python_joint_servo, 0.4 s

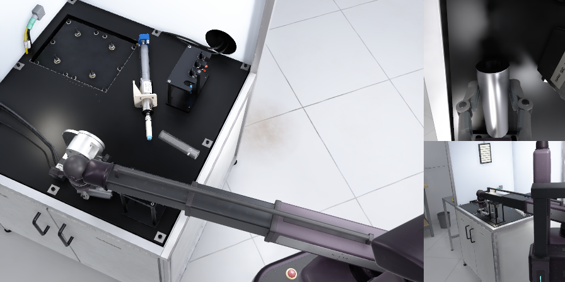R joints -53 216 216 -4 -90 -4, 606 724 28, 6 -4 -100, 84 -54 7, 34. Torso joints 523. Camera -81 675 1487, 43 -24 -87, -37 -93 7
arm.servo_j([-0.931, 0.216, 0.216, -0.071, -1.564, -0.068])
arm.gripper.move(0.034)
torso.move(0.523)

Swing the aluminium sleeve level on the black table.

arm.servo_j([-0.931, 0.216, 0.216, -0.075, -1.564, -0.068])
arm.gripper.move(0.000)
torso.move(0.569)
